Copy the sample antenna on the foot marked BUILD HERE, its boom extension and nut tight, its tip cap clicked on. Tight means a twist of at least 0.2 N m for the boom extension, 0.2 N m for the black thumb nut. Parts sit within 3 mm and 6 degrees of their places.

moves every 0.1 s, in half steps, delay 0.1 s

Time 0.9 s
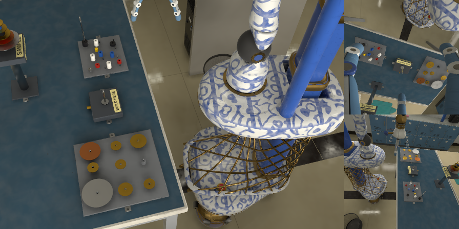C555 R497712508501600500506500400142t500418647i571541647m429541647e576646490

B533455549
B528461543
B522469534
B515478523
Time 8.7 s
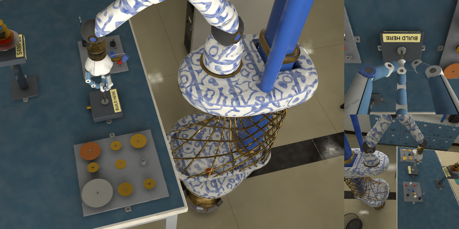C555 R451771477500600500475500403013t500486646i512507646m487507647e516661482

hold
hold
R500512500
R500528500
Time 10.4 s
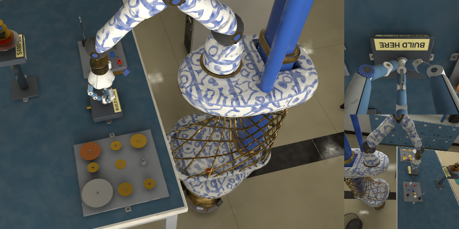C555 R451788476500600500475500403018t500483646i515508646m485508647e508668478

R500498500t500485500i513508500m487508500
R500486500t500483500i515509500m485509500
R500468500t500482500i516509500m484509500
R500446500t500482500i517510500m484509500
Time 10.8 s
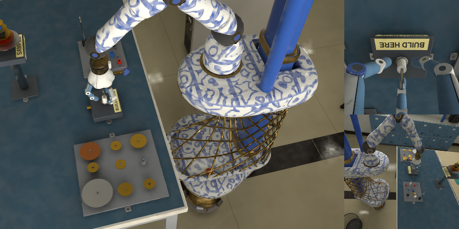C555 R451787476500600500475500403048t500467646i527516647m472516647e509668478

R501430498t500482500i517510500m484509500
R501432483t500483500i517510500m484509500
R502446466t500488500i512507500m488507500
R501462442t500493500
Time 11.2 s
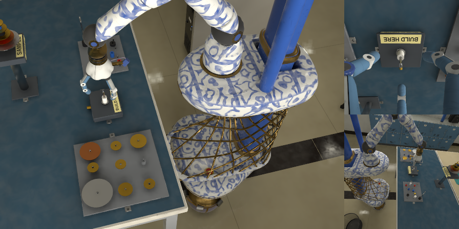C555 R451774475499600500475500403093t500444647i547527647m453527647e516662480

R501474420m497502499
R504486404
R505498398
R504506395e500526450
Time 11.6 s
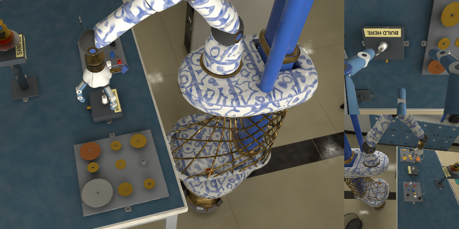C555 R451768462500600500475500403108t500438647i554531647m446531647e519662475

R504510393e497532446
R505516396e495534450
R505520398e493540451
R505522398e491544450
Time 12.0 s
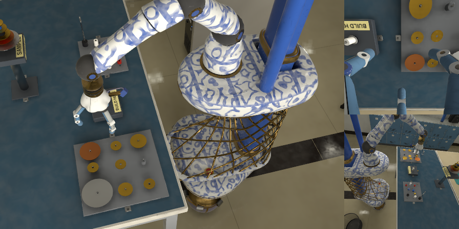C555 R452770436500600501475501403108t500438647i554531647m446531646e518669464

R504524399e491550450
R503528401
R504532399
R505536402
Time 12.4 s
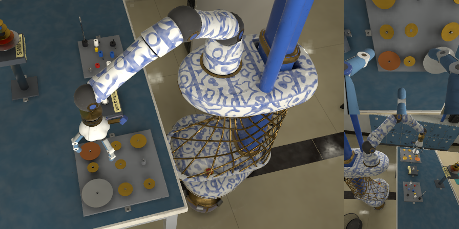C555 R453775414500600501474501403108t500438647i554531647m446531646e516681453

R504540404
R503544412
R503546423498498499500
R500542448
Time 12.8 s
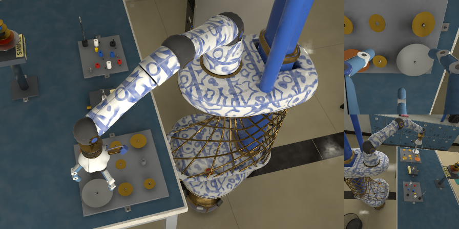C555 R454784393500600501474501403108t500438647i554531647m446531646e513698443

R499534471497500501500
R498520488
hold
hold
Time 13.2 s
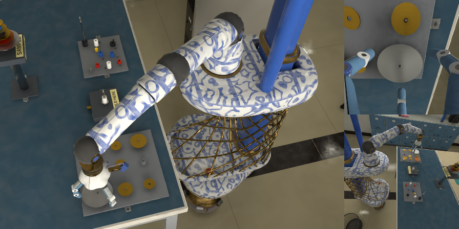C555 R454791385500600501475501403108t500438647i554531647m446531646e510710440

hold
hold
hold
R492512503
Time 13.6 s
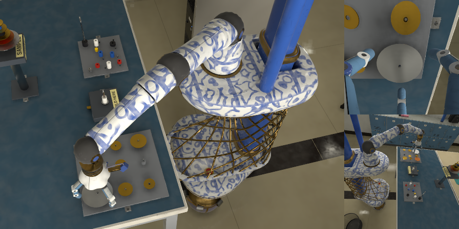C555 R454792385500600500475500403108t500438647i554531647m446531646e510710441

R488522503
R490524502
R497518501
R500510500
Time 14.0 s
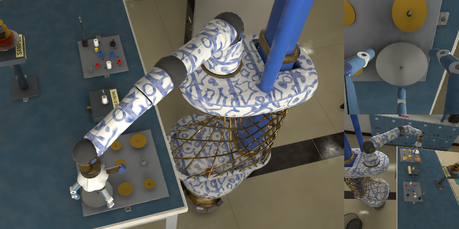C555 R452796386500600500475500403108t500438647i554531647m446531646e508713441

hold
hold
Rt500505500i498499500m503498500
Rt500508500i496498500m505497500
Rt500506500m505497500
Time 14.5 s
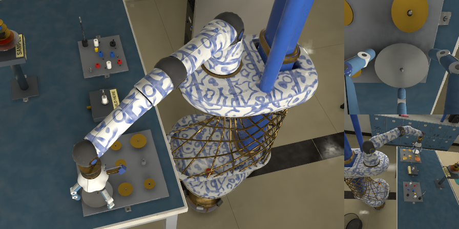C555 R452797385500600500475500403105t500440647i553531647m447530646e508714441

Rt500502500i496498500m505497500
Rt500496500i496498500m505497500
Ri500499500m501499500
Rt500501500i496497500m505497500
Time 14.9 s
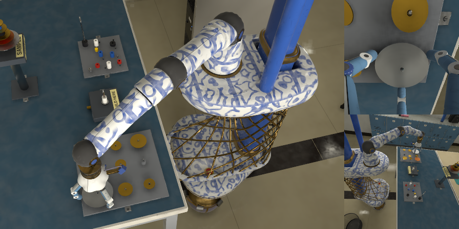C555 R452797385500600500475500403098t500441647i550529647m452527646e508714441

Rt500505500i493496500m507496500
Rt500507500i492496500m509496500
Rm508496500
Ri493496500
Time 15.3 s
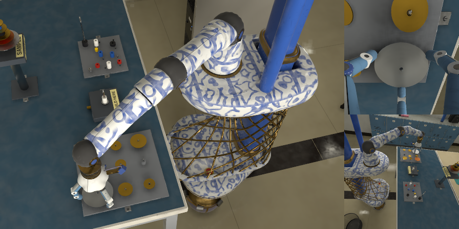C555 R452797385500600500475500403096t500443647i549528647m453527646e508714441

Rm508495500
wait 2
R500488500
R501476503
R501464509
R499458517
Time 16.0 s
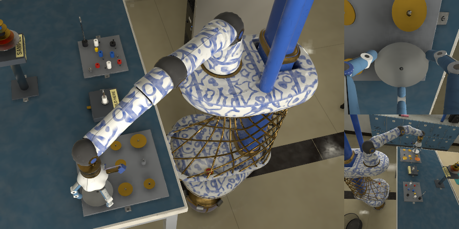C555 R452794386500600500475500403095t500443647i549528647m453527646e508712441

R498454536
R499452558
R500456572e520420524
R498464575
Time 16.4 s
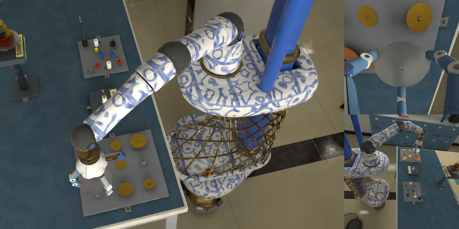C555 R452785393500600500475500403095t500443647i549528647m453527646e511699444

R497470579
R497474584
R498478582
R498480582
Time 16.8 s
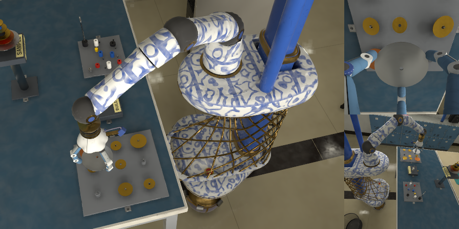C555 R451779408500600499475499403095t500443647i549528647m453527646e514683452

R499482584
R499484584
R497486584
R497488584e506470531
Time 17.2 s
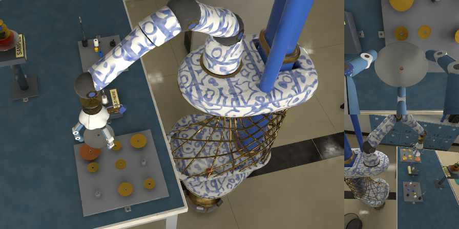C555 R451774429500600499475499403095t500443647i549528647m453527646e516673461

R499488584
R499490584
R498492586m507497500
R498494586
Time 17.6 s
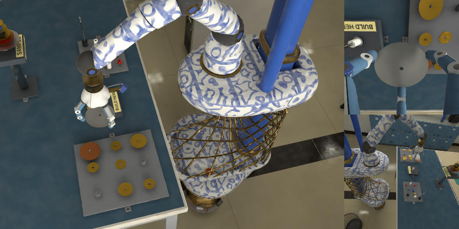C555 R451772445500600499475499403095t500443647i549528647m453527646e517667469

R499498584
R499500584
R498504575
R499508565
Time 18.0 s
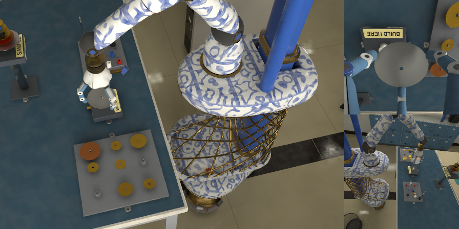C555 R451772466500600499475499403095t500443647i549528647m453527647e517662478

R498510545
R500512526
R499508513502502501500
hold
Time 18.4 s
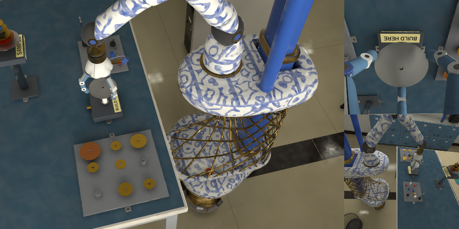C555 R451774476500600499475499403095t500443647i549528647m453527647e515662482

hold
hold
R499506497
R499514497
